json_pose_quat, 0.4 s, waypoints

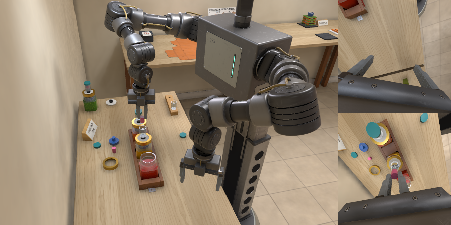R 439 -114 1109, 0 0 -100, -87 50 0, 18. L 429 310 1093, 0 0 -100, -68 73 0, 110. Base. Camera 858 826 1832, -42 -71 -57, -87 50 1
{"right": {"position": [0.439, -0.114, 1.109], "rotation": [0.001, -0.499, 0.866, -0.001], "gripper": 0.018}, "left": {"position": [0.429, 0.310, 1.093], "rotation": [0.001, -0.366, 0.930, 0.000], "gripper": 0.110}, "base": [0.000, 0.000, 0.000]}

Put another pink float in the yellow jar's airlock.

{"right": {"position": [0.440, -0.111, 1.079], "rotation": [0.000, -0.500, 0.866, -0.001], "gripper": 0.013}, "left": {"position": [0.430, 0.311, 1.093]}}
